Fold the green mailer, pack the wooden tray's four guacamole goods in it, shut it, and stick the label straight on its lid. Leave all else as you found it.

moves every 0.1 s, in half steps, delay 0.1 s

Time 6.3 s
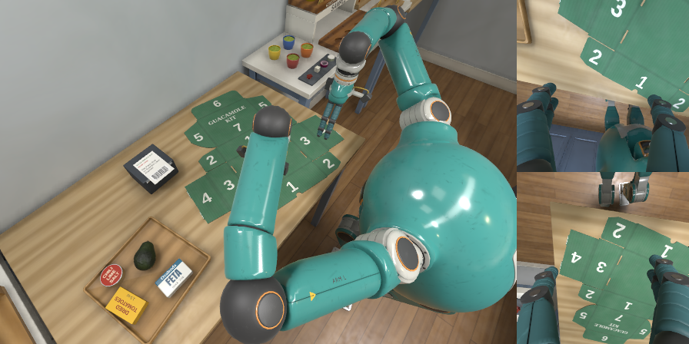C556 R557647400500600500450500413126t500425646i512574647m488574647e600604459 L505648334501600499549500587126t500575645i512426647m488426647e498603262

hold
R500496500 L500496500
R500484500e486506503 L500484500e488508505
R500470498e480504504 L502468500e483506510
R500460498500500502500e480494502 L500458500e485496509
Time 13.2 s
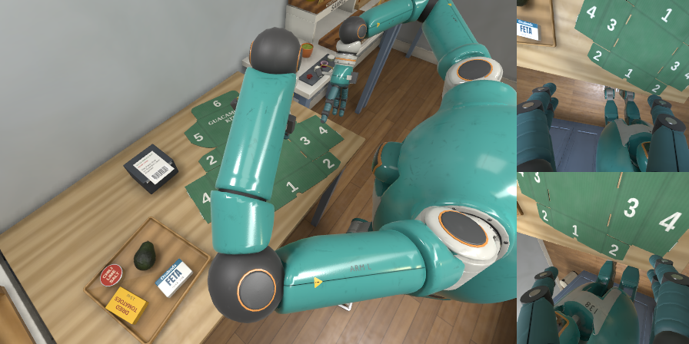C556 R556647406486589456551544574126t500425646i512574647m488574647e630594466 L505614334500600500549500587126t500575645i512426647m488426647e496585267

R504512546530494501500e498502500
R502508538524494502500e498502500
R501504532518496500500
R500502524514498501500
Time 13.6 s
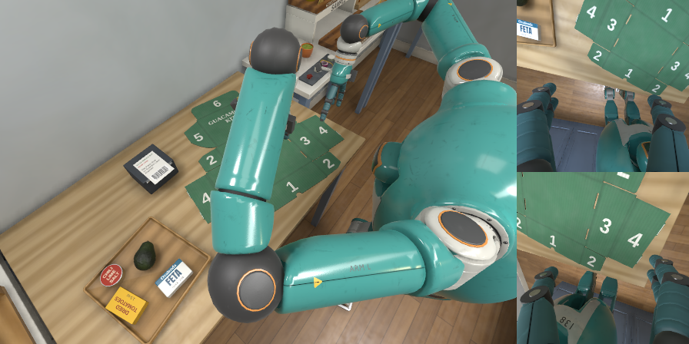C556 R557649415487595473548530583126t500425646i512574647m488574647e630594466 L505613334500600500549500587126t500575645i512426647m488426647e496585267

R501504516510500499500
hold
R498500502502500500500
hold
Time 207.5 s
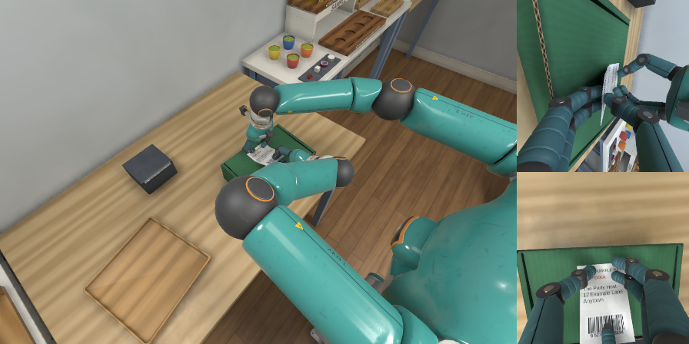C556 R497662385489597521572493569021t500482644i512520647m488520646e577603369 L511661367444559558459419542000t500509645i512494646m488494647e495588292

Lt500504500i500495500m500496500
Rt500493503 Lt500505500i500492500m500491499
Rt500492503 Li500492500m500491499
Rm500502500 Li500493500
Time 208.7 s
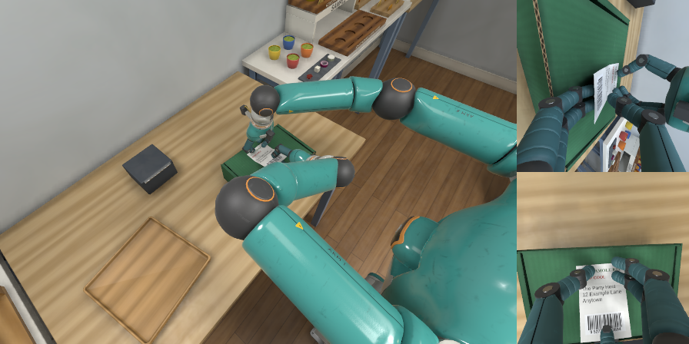C556 R497662385489597521572493569023t500480645i512520647m488520647e577603369 L512661367444559558459419542013t500515645i512483646m488486647e495588292

L507496487
Rt500489503 L513492471
L508486459e495478486
L494482452m500499500
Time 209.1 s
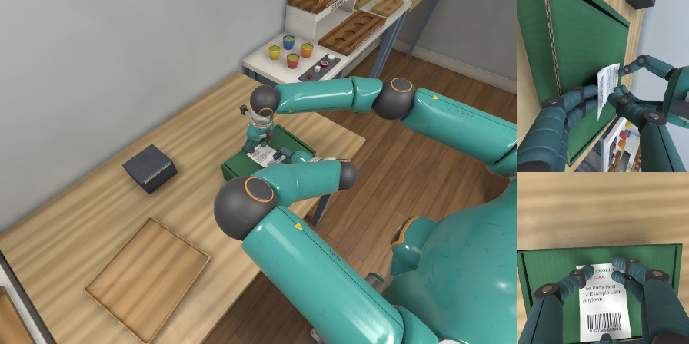C556 R497662385489597521572493569024t500479645i512520647m488520647e577603369 L514659363444559558459419542013t500516645i512486646m488486647e494585291

L473478444496502500500
Rt500491503 L454474436490506503500t500504500i500495500m500495500
L443472433473518509500t500513500i500487500m500487500e466442413
R500510498 L441472433455532512500t500521500i500479500m500479500
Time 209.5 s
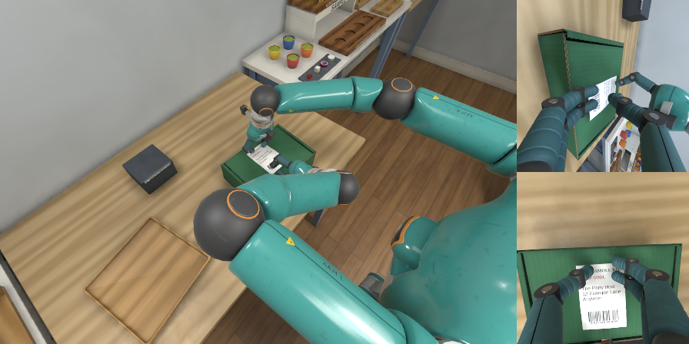C556 R497662385489597521572493569025t500478645i512520647m488520647e577603369 L508654352445560558461420546014t500516645i512485646m488485647e489581281

R500504498 L444472441443544513500t500519500i500480500m500480500
R500496498 L449478447437552514500i500487500e504428411
R511496485 L455480452441554512500e511438427
R526496473t500497501 L458478456447552509500e508456435
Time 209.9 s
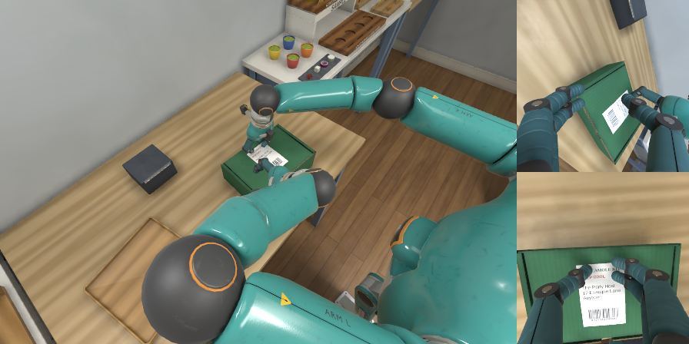C556 R497661384490597521572493569030t500473648i512520647m488520647e578603370 L496649336456578544492448585057t500538645i512464647m488463647e486563256

R530500475t500500499 L460480458450554507500
R519506484t500506498 L460484460454554502500
R507514491t500507498 L460486460456554500500
R502512498t500506498 L460484460458558498500
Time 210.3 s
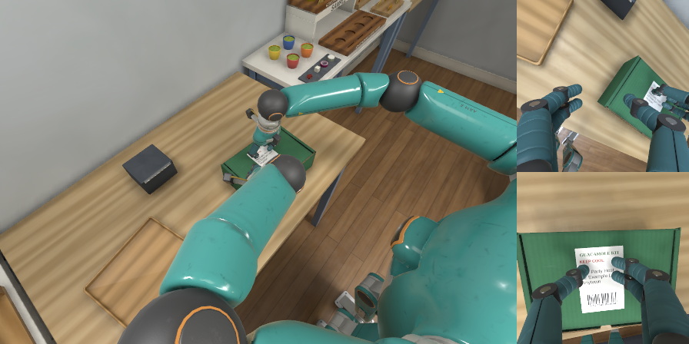C556 R502662380490597521572493569029t500474647i512520647m488520647e582602374 L487645327469590529529480594059t500539645i512463647m488462647e486559245

R502512500t500505499 L462486459459558496500
R502504502t500504499 L475492472474540496500
R504496502 L491496489
R517492488 L498500498498504500500
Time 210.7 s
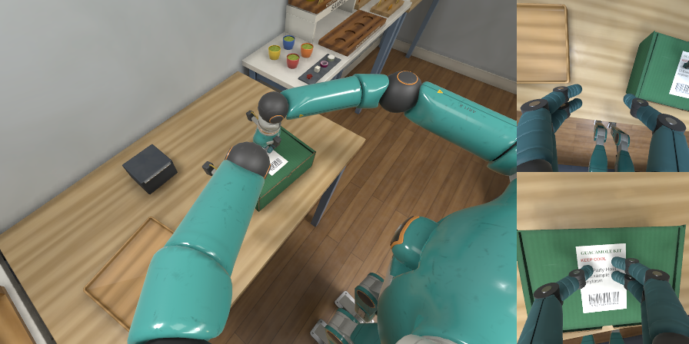C556 R502662379490597521572493569024t500479645i512520647m488520647e582602374 L481642319479597516559499581059t500539645i512463647m488462647e485561240

R529492471
R527502471t500499500
R515512485
R506514495
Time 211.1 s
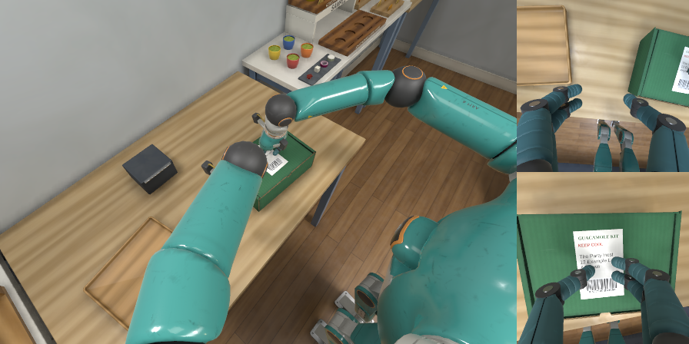C556 R507662374490597521572493569023t500480645i512520647m488520647e585602377 L481642319479596516560500580059t500539645i512463647m488462647e485561240

R502510500
R500500500
R502492500t500499501
R513490487
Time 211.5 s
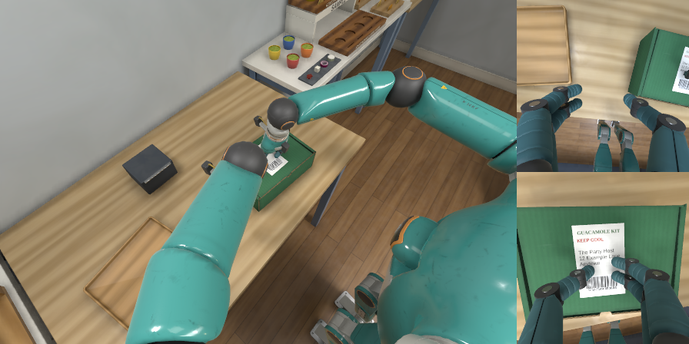C556 R507662374490597521572493569024t500479645i512520647m488520647e586601378 L481642319479596516560500580059t500539645i512463647m488462647e485561240

R527494471
R527504471
R517510484
R505512493
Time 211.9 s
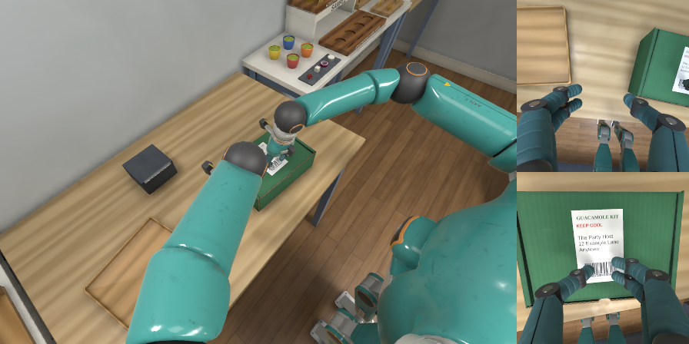C556 R512662369490597521572493569025t500478646i512520647m488520647e588601380 L481642319479596516560500580059t500539645i512463647m488462647e485561240

R502510498
R500508500
hold
hold
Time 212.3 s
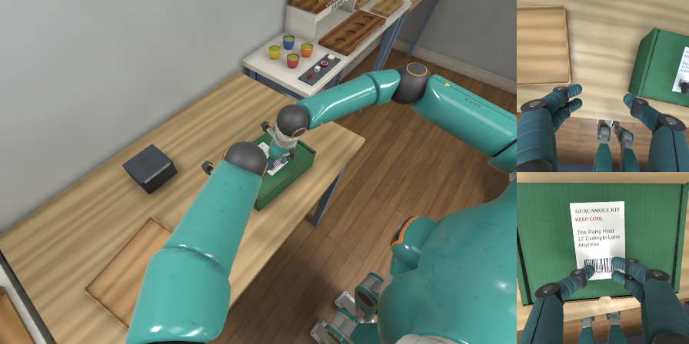C556 R512663369489597521572493569024t500479645i512520647m488520647e588601380 L481642319479596516560500580059t500539645i512463647m488462647e485561240

R502482502t500497500i500502500m500502500
R511460507502502500500t500487500i500511500m500511500
R536450523502504502500t500481500i500518500m500518500
R568460538498506502500t500485500i500515500
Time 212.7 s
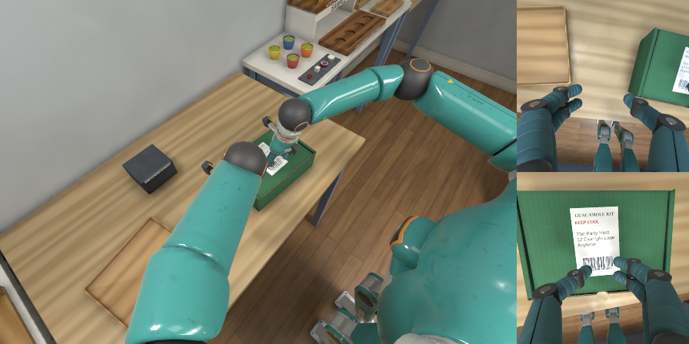C556 R515656371489597522573493568042t500469646i512529647m488528647e592598382 L481642319479596516560500580059t500539645i512463647m488462647e485561240

R589466554498508504500
R602468561498510504500
R608468562498512504500
R606468562498512504500 L500500500
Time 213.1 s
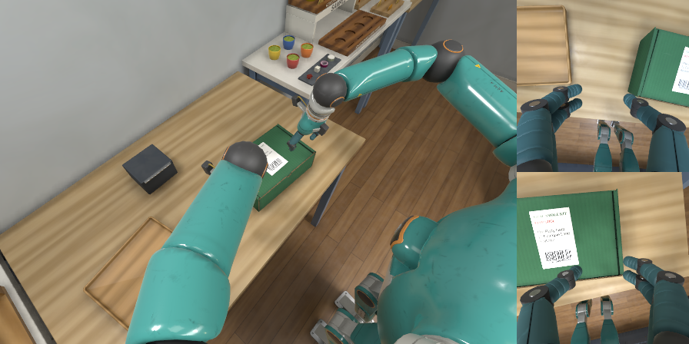C556 R537648383487597522578496562059t500461645i512537647m488538647e615593394 L481642319479596516560500580059t500539645i512463647m488462647e485561240

R606470562498510504500
R602472559498510502500e616478513
R583476548498508502500
R560482535498506502500
